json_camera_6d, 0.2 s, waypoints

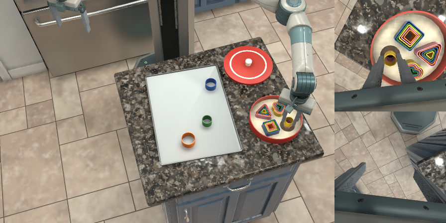R -406 -371 1738, 6 53 84, 94 25 -22, 128. L 498 36 1637, 6 53 85, -88 -38 30, 33. Base. Camera 1481, -6 -53 -84
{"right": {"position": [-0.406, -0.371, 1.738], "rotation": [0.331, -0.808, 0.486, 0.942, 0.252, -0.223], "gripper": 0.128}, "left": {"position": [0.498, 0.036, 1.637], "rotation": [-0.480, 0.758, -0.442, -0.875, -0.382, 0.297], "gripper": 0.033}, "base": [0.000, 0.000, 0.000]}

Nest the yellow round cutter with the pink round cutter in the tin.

{"right": {"position": [-0.406, -0.371, 1.738], "rotation": [0.331, -0.808, 0.487, 0.942, 0.251, -0.224], "gripper": 0.128}, "left": {"position": [0.500, 0.045, 1.650], "rotation": [-0.480, 0.758, -0.442, -0.875, -0.381, 0.298], "gripper": 0.028}, "base": [0.000, 0.000, 0.000]}
